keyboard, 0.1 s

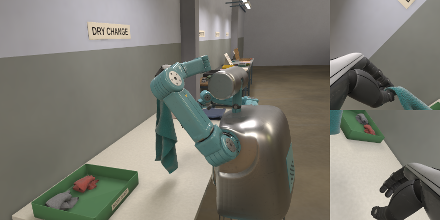R 126 536 1528, -5 100 -1, -100 -5 -8, 32, tips 16 23 124, 21 70 125, 4 71 126. L -35 198 1184, -59 79 16, 76 61 -22, 0, tips 12 -35 124, 21 -49 125, 1 -50 126. Base. Camera 1539, -1 26 96, 100 5 0

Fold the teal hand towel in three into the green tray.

-
